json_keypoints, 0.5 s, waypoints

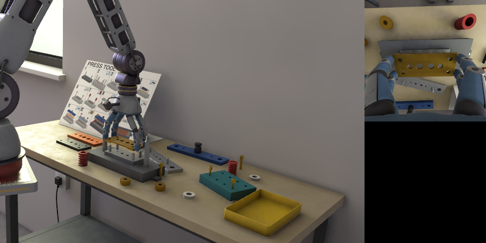R 691 87 892, 0 -1 -100, -41 91 -1, 126, tips 18 -71 147, 18 71 147, -18 71 146, -18 -71 146. Camera 214 -1160 1308, 46 85 -25, 89 -46 8
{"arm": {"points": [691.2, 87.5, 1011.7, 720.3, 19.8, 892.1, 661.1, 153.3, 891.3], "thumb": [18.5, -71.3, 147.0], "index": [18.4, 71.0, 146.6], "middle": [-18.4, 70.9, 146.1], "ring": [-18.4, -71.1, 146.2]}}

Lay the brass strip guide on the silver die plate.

{"arm": {"points": [692.8, 87.6, 1004.7, 718.9, 26.8, 885.0, 665.6, 146.8, 884.4], "thumb": [18.5, -54.2, 151.0], "index": [18.4, 41.2, 151.6], "middle": [-18.4, 39.0, 151.1], "ring": [-18.4, -39.1, 151.2]}}
